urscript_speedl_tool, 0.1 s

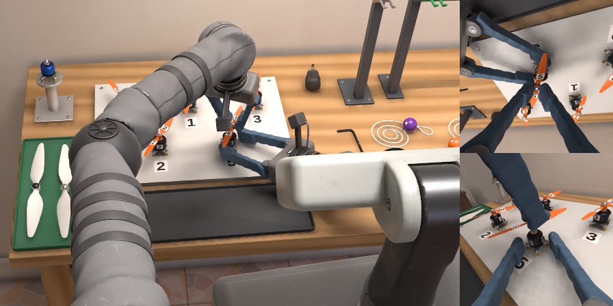R 58 1064 1074, -75 28 60, 62 0 78, 44. L 52 1010 1086, 9 94 32, -96 0 28, 10. Camera 1096, 3 71 70, 100 -4 0

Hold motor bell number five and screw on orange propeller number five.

speedl(in_tool([0.000, 0.000, 0.000, 0.00, 0.00, 0.00]), a=5) # right
rq_move(164) # right
speedl(in_tool([0.002, 0.004, 0.011, 0.00, 0.00, 0.00]), a=5) # left
rq_move(255) # left
